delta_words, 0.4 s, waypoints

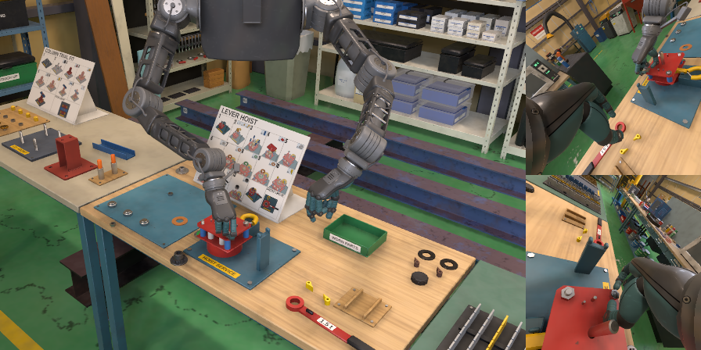R -86 861 1266, 0 100 0, 37 0 -93, 13, tips 18 28 106, 19 66 109, 7 45 64, -10 42 56. L 167 732 1177, 0 100 1, 93 0 37, 17, tips 15 -25 125, 15 -70 125, 6 -43 74, -10 -40 66. Base. Camera 947, 1 46 89, 100 -2 0

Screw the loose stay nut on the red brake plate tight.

R right 1 near 2 ccw 38 close 1t500499500i499500499m500499510r500498509 L right 1t500500500i500501500m500500500r500500500 B500500500
